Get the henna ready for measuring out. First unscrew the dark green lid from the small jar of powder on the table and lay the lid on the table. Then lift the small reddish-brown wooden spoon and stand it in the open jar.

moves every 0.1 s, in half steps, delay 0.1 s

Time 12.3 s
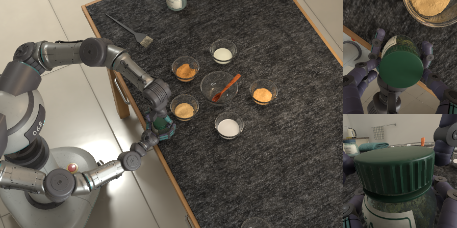C563 R487898447562500578578499438054t500465596i508530596m492530596e412885390 L483888442500600500588500452053t500532596i508469597m492468597e440845477

Rt500503500i500495500m500495500 Lt500501500
Rt500504500i500495500m500495500 Li500499500
Rt500504500i500495500m500495500
Rt500504500i500495500m500495500
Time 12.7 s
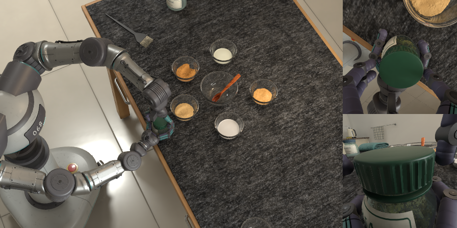C563 R487898447562500578578499438045t500469596i508525596m492525596e412885390 L483888442500600500588500453055t500533596i508468597m492468597e440845477

Rt500504500i500495500m500495500
Rt500504500i500495500m500495500
Rt500505500i500495500m500495500
Rt500505500i500498500m500495500
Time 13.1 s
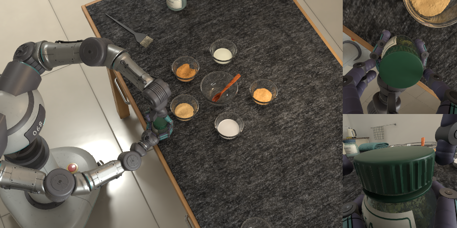C563 R487898447562500578578500438036t500473596i508520597m492520597e412885390 L483888442500600500588500453055t500533596i508467597m492468597e440845477

Rt500515497i500490498m500490498
Rt500528489i500479492m500480492
Rt500536480i500471486m500472486
Rt500533482i500473487
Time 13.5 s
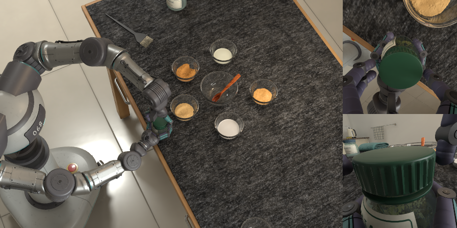C563 R487898447562500578578500438026t500479594i508516595m492516595e412885390 L483888442500600500588500453055t500533596i508467597m492468597e440845477

Rt500530484m500475488
Ri500475489
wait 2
Lt500496500i500504500m500503500
hold
Lt500482498i500514499m500513499
Lt500499500i500502500m500502500
Lt500497500i500504500m500504500
